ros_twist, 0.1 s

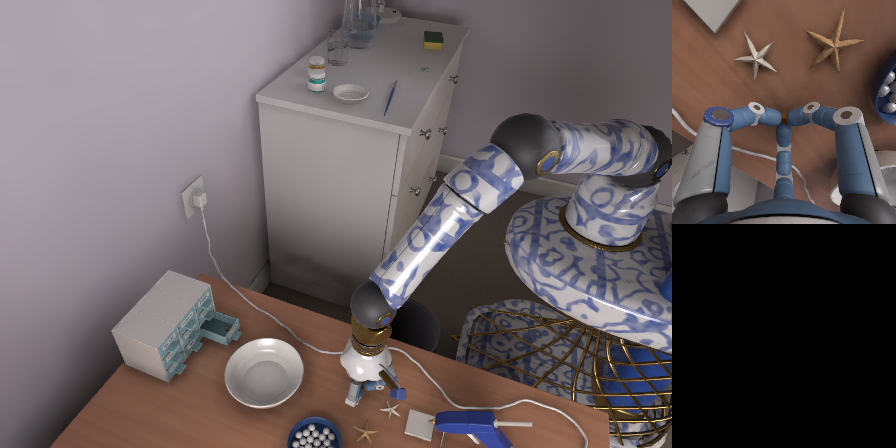R 420 416 11, 1 -1 -100, 90 43 0, 8, tips 0 -12 133, 11 6 133, -10 6 133. Camera 315 898 838, 26 -72 -65, -93 -37 4

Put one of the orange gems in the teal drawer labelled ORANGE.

twist: {linear: {x: 0.030, y: -0.008, z: 0.079}, angular: {x: 0.08, y: -0.06, z: -0.04}}
gripper: {position: 0.000}
thumb: {thumb_x: 0.000, thumb_y: 0.000, thumb_z: 0.000}
index: {index_x: 0.000, index_y: 0.000, index_z: 0.000}
middle: {middle_x: 0.000, middle_y: 0.000, middle_z: 0.000}
